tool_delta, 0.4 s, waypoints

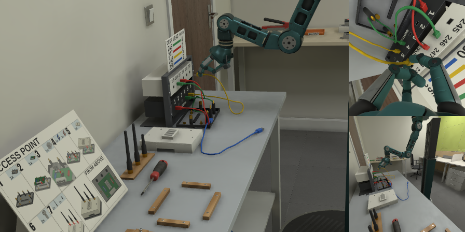R 72 587 2114, -67 72 18, -70 -69 18, 23, tips 0 29 106, 13 7 150, -13 7 150. Base. Camera 1556, -3 34 94, 100 8 0

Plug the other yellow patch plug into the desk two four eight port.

R498510528500500500485t500500501i482490489m518490489 B500500500
